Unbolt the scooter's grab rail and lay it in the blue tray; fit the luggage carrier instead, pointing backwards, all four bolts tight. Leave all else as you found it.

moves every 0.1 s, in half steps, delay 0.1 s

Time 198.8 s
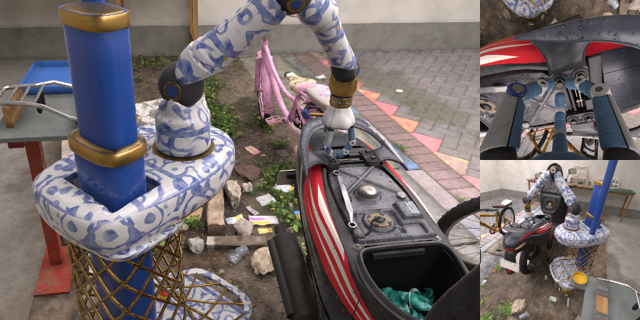C529 R571661550500600500576500565021t500481646i515509646m484509646e525543511

R500500500498618501500
R500500500500618500500
R500498500500618500500
R499498498498618501500e492490533
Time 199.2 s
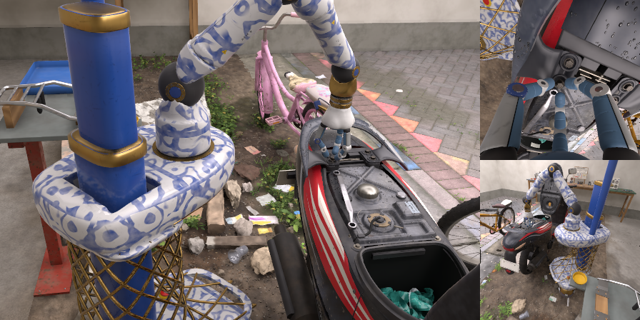C529 R571661550500600500596500470021t500481646i515509646m484509646e523540519

R500500500498620501500
R500500500499616498500
R500500500499618498500
R500500500500618500500e491496532
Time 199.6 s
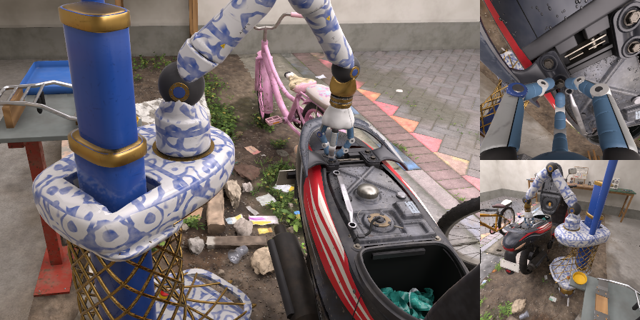C529 R571661550500600500547500412021t500481646i515509646m484509646e521538528

R500500500498618501500
R499500498497618500500
R500502500499618498500e493498532
R500504500500618500500
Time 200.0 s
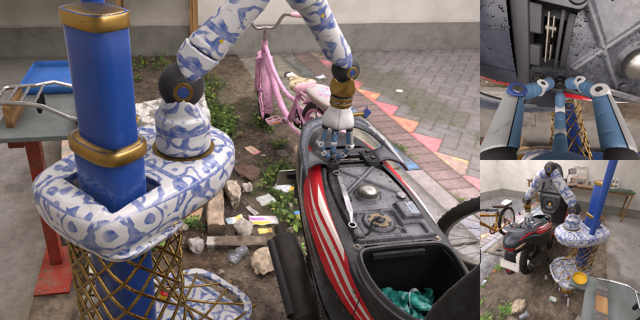C529 R571661549500600500451500413021t500481646i515509646m484509646e519538535

R499508498498620501500
R500508500497588500500
R500508500499538498500
R500506500t500504500i496498500m503498500
